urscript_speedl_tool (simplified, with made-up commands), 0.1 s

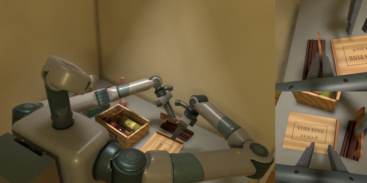R 232 767 864, -27 94 19, 56 -1 83, 44. L 243 776 1018, 48 83 -30, -54 1 -84, 7. Base. Camera 894, 1 50 87, 100 -3 0

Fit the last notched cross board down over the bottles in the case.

right: speedl(in_tool([0.000, 0.000, 0.000, 0.00, 0.00, 0.00]), a=5)
right: rq_move(166)
left: speedl(in_tool([0.024, 0.049, -0.150, 0.39, -0.05, -0.57]), a=5)
left: rq_move(255)
set_base([0.000, 0.000, 0.00])
